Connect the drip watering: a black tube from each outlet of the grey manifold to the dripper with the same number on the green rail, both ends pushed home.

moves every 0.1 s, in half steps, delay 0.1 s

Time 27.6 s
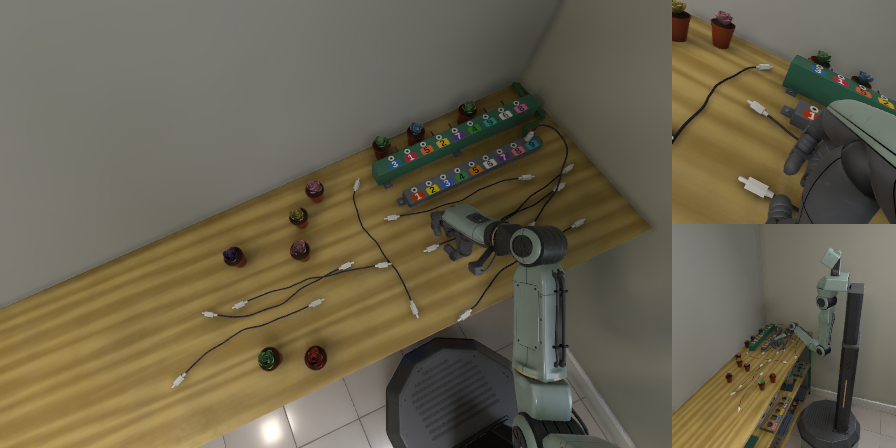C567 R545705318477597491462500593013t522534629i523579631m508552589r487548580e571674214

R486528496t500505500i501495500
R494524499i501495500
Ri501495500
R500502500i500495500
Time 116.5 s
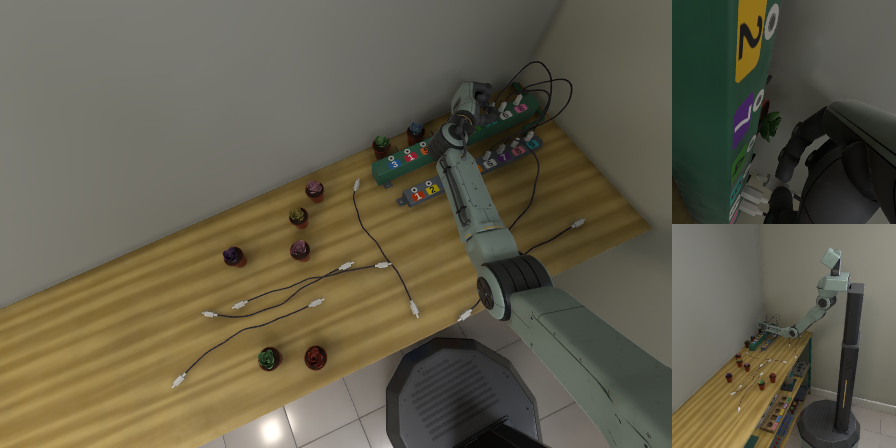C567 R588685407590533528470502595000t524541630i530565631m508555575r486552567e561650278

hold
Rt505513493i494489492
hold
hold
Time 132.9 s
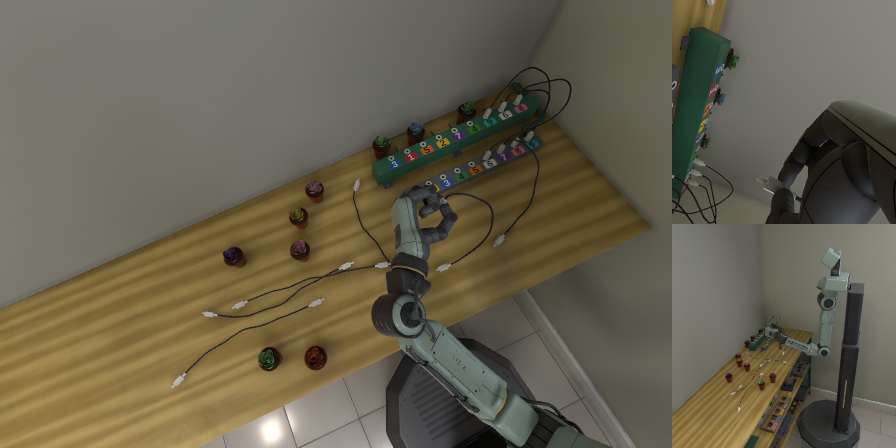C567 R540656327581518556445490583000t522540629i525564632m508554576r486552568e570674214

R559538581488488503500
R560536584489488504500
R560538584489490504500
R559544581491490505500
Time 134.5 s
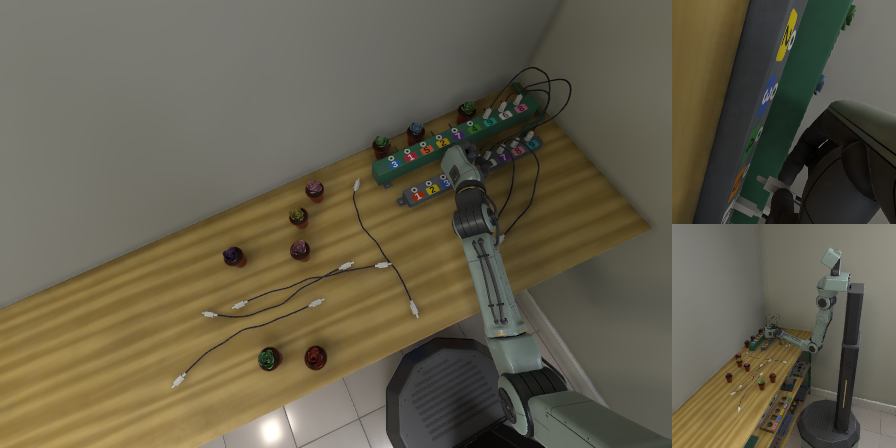C567 R574693375570533563433502574000t522540629i525564632m508554575r486552567e568672232

R500500500500500500500m499500500
Rm500500501r500499501
hold
hold
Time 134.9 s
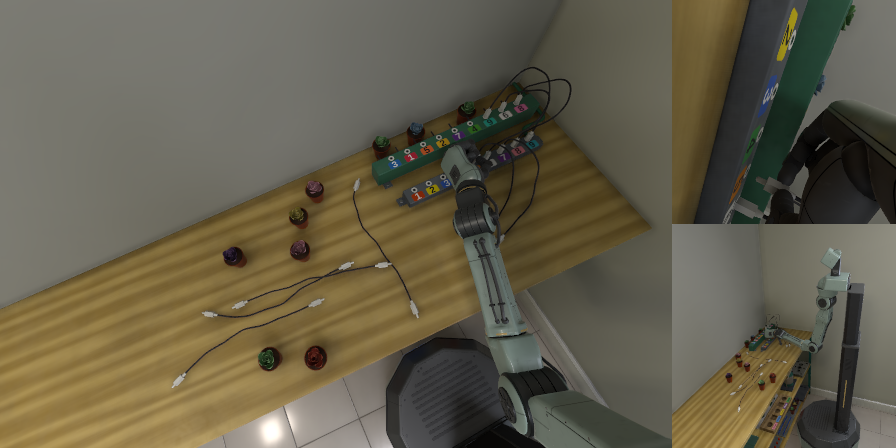C567 R574694375570534563432502574001t522539629i525564632m508555574r486552566e569672233

hold
R499506502
R496514505
R496516505
R499512502
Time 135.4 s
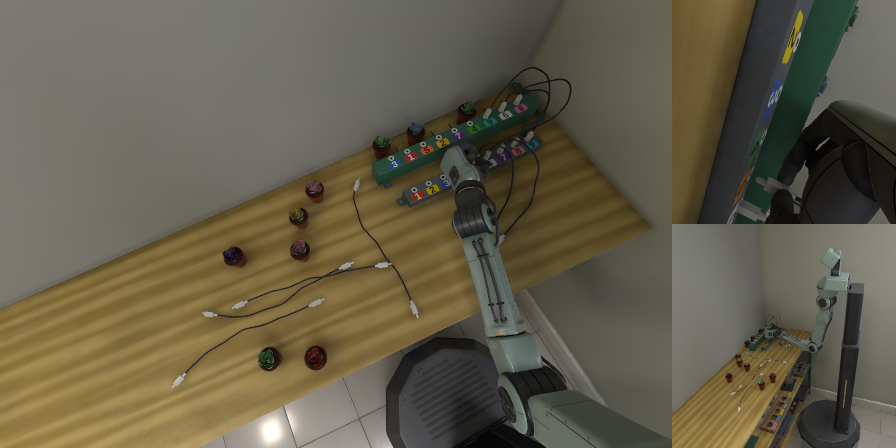C567 R574695375570534563432502574001t522539629i525564632m508555574r486552567e568672233

R500512500
R500510500
Rt502513494i503484488m500499501
Rt503515493i503482486
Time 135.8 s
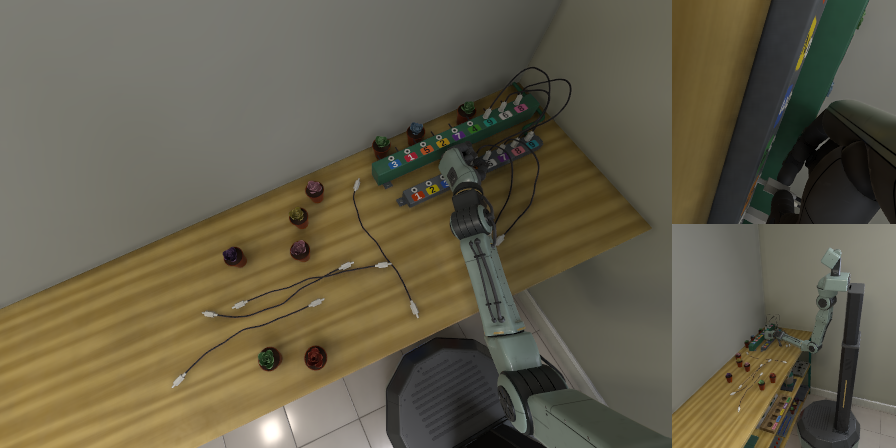C567 R573697376570533563432502574001t522539629i525564632m508555574r486552567e568672233

Rt503518492i504480485
Rt504520490i505478483
R501508498t504524487i505476479
R503512495t505525487i506475479
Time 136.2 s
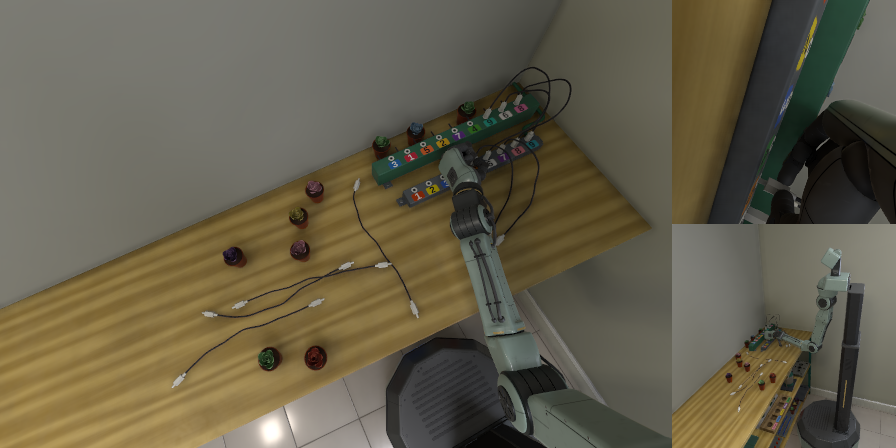C567 R574697376570534563432502574000t522539629i525564632m508554575r486552567e568672233

R505520489
R506526487
R505528489
R505532489
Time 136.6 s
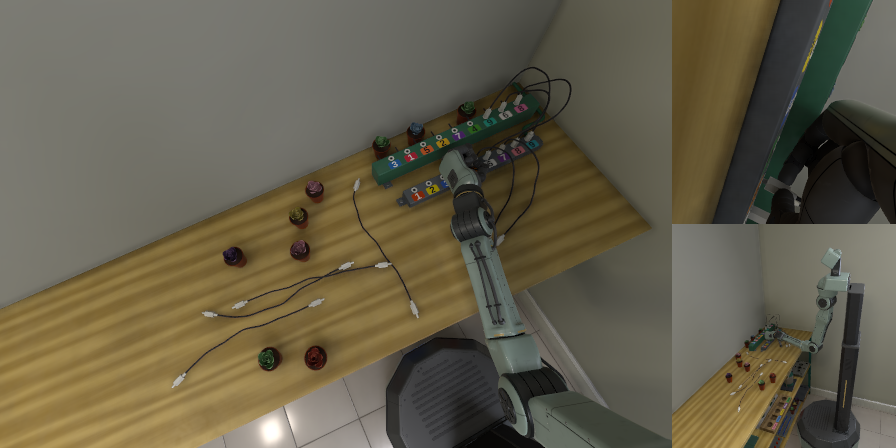C567 R574698375570533564432501573000t522540629i525564632m508554575r486552567e569672232

R507536490t504525485i506475481
R508542488
R508544488
R509536491
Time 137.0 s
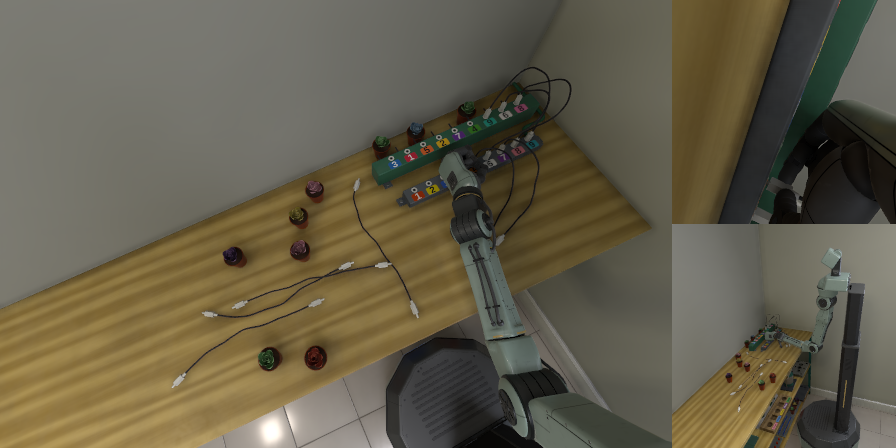C567 R574700374569533564432500573000t519542629i524566633m508554575r486552567e569672232

hold
hold
R505522494
R502510496
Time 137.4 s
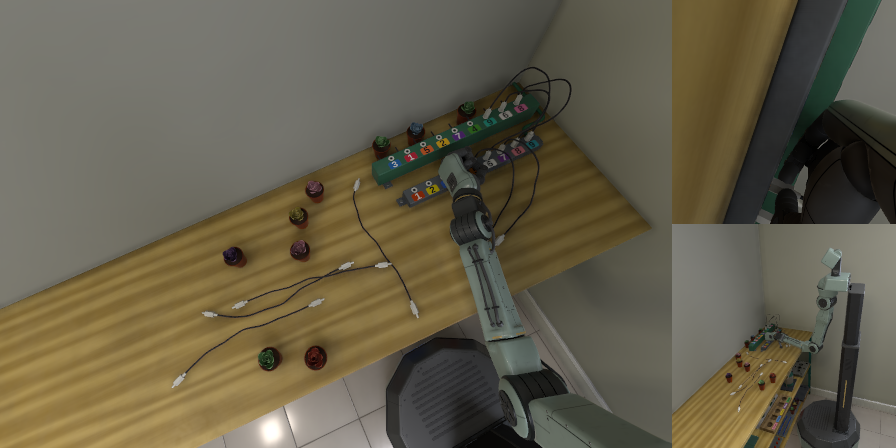C567 R574700374569532564432500573000t519542628i524566633m508554575r486552567e569672232

R501500498
R500494500
R500494500
hold
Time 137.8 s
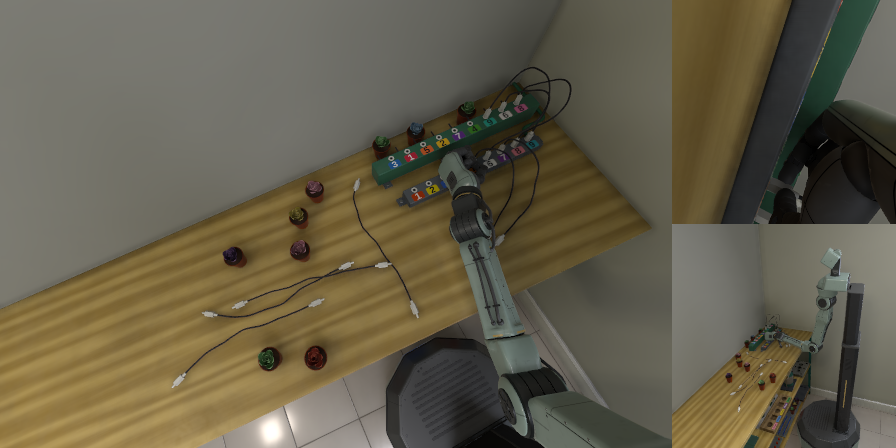C567 R574700374570534563432502574000t520542629i524565633m508554575r486552567e569672232

hold
R501498498t502513493i503486491
R500500500t499500500i500499500
Rt500499500i500501500
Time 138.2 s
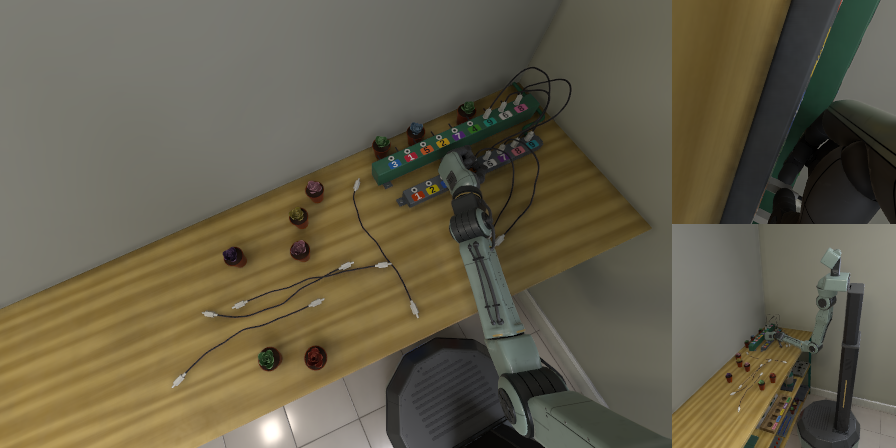C567 R574700375570533563432502574000t521541629i525565633m508554575r486552567e569672232

hold
R502500501t500499500i500501500
R500498500t500499500i500501500
R491490491t500495500i499505500m500500501r500500501
R482482483t501491500i499512498m500499506r500498506
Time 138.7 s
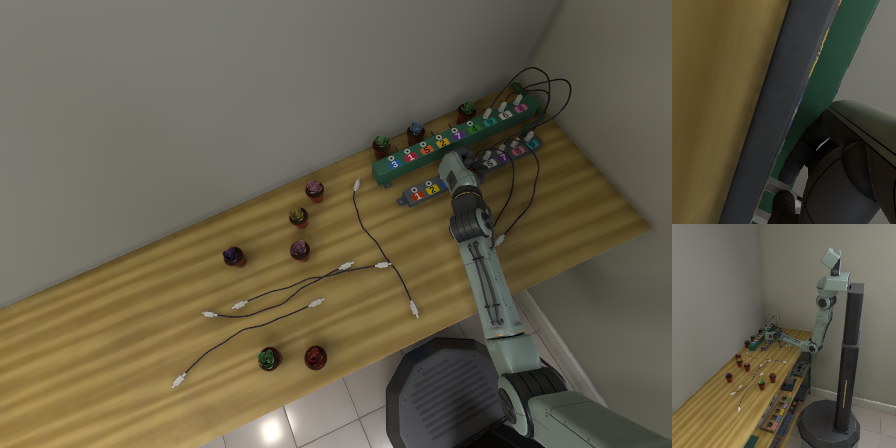C567 R573699375570534563432502574002t521539629i524567633m508554575r486552567e568672232

R472476476496500503500t501490501i498512497m500498509
R460468472495500506500t501495499i499508498m500498509r500499506
R446456465490500511500t501500499i500502499m500500507r500499506
R434448458484500515500t501503499m499501505r500499506
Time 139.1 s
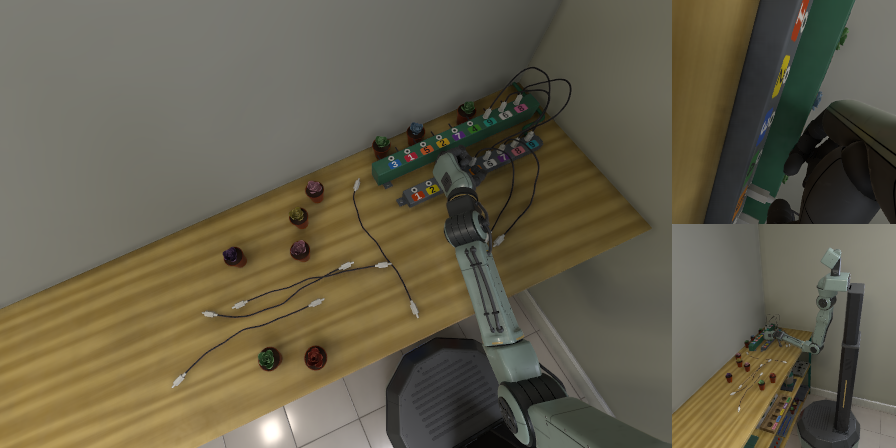C567 R567694370569536563432502573017t521530630i523579631m508552584r486550573e568673229

R426442454483498518500
R420442453483498518500t500502500m500500502
R417450452480500519500r500500501
R413460450480500519500
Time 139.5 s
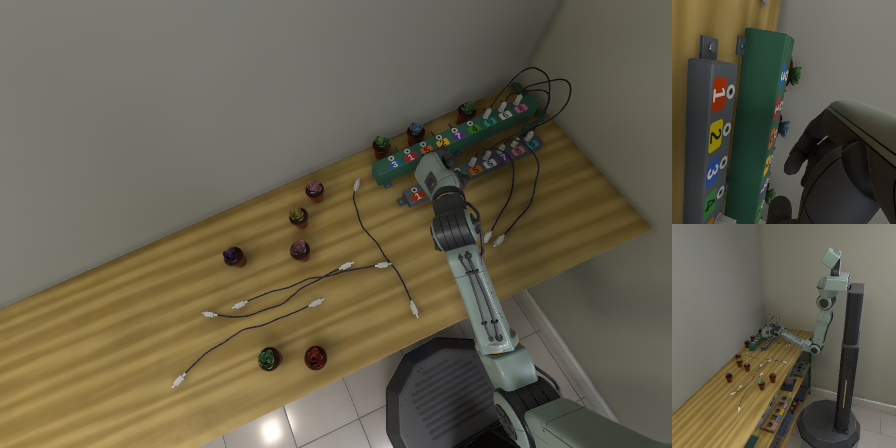C567 R551683359563552558431502572014t522533629i523579631m508552589r486549579e566673229

R409474450483500518500
R406486451483500516500
R404496450484500515500
R404502450484500515500
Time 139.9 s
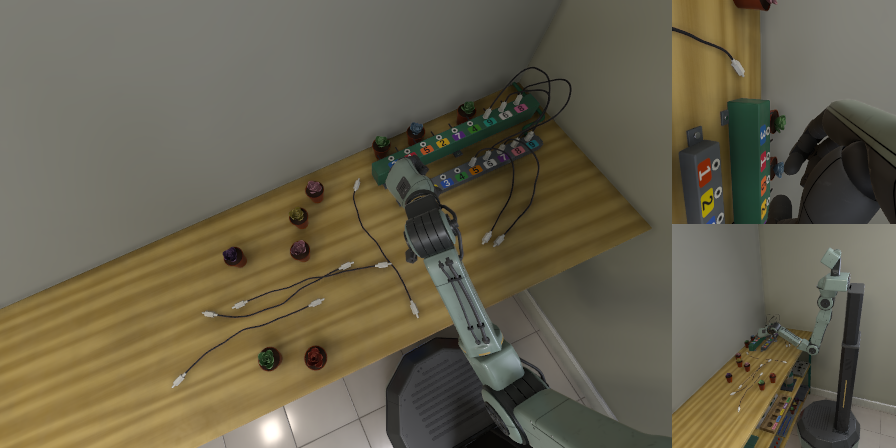C567 R531677348554567551430502572013t522533629i523579631m508552590r486549580e561672232

R404506450484500515500
R403506452486500516500
R403508452486500516500
R404508450484498515500
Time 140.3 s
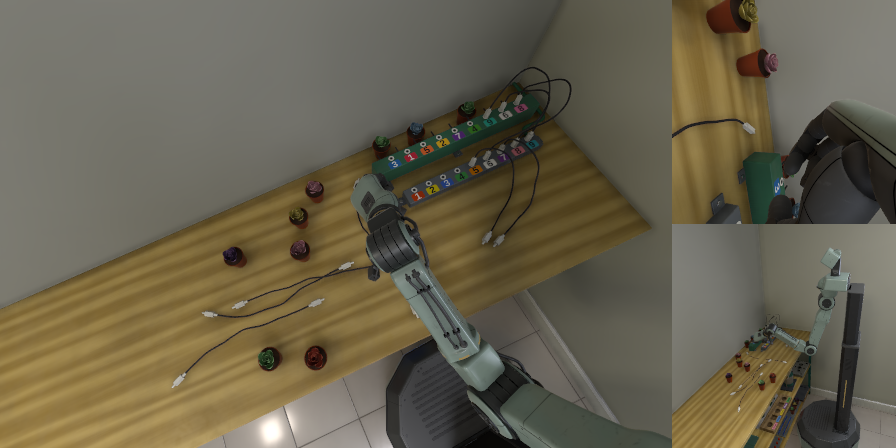C567 R510678337547577543430502571013t522533629i523579631m508552590r486549580e555670234

R404508450484498515500
R406508451486498516500
R406508451486500516500
R406506451486500516500
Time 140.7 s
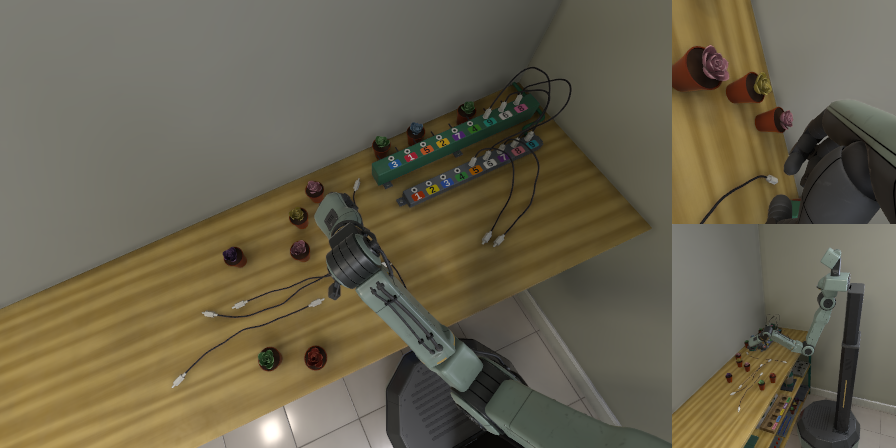C567 R488681325538586535429503570013t522533629i523579631m508552590r486549580e547668236

R406506451486498516500
R406508451484498515500
R406508451484498515500
R406508451485498517500
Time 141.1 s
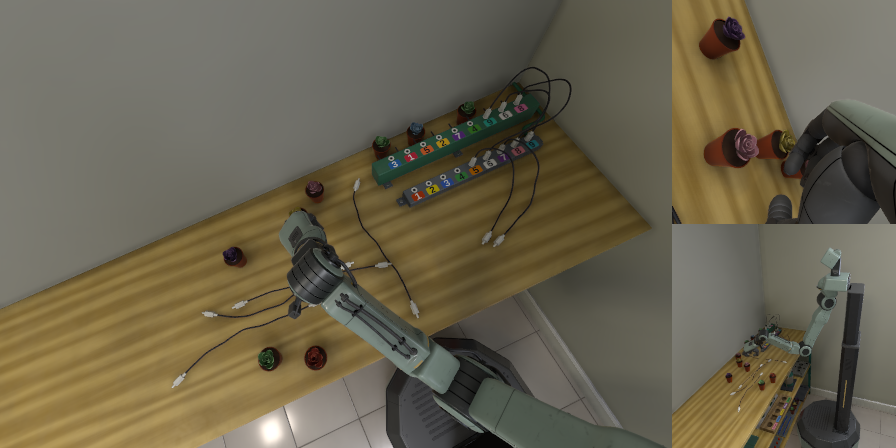C567 R467683314528593526428503570013t522533629i523579631m508552590r486549580e538665237

R408508452486500516500
R408510452486500516500
R408516452485498517500
R411526454484498519500
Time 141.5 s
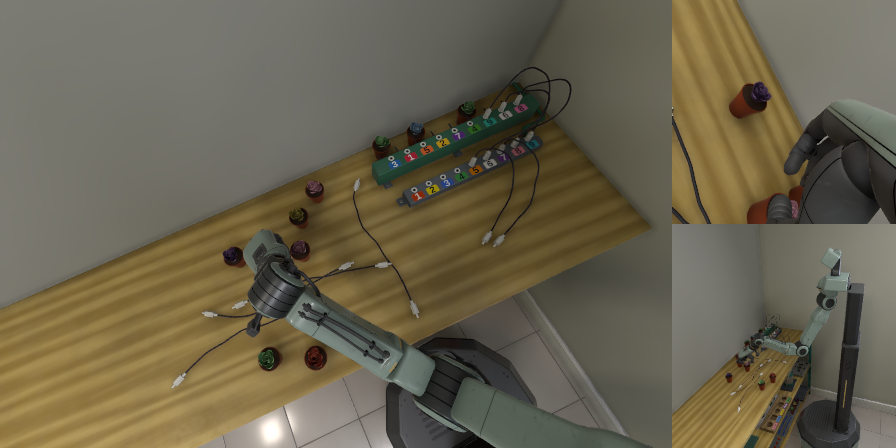C567 R445685302518597515428502569013t522533629i523579631m508552590r486549580e529661237

R422542459482498520500
R435552465482498520500
R454552476485500517500
R469544485489500515500
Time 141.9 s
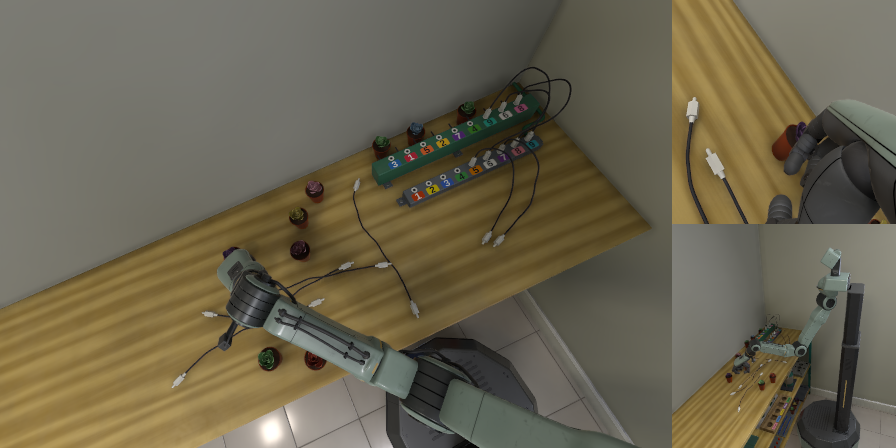C567 R427693292505600502427502568013t522533629i523579631m508552590r486549580e524659237

R480536491491498514500
R489528495493498510500
R496516498
hold
